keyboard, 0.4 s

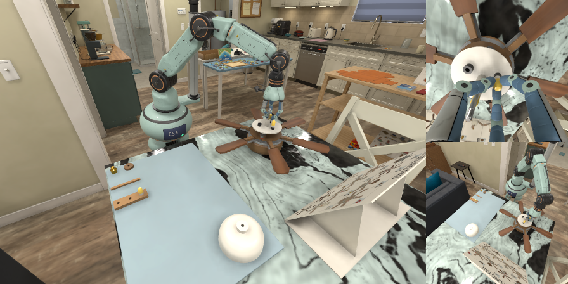R 274 421 823, 1 100 0, 95 -1 32, 9, tips 0 -11 145, 12 7 145, -11 6 146. Base. Camera 574, 0 57 82, 100 0 0

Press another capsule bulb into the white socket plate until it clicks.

> z9 thumb 0 -20 10 index 23 13 14 middle -23 13 15
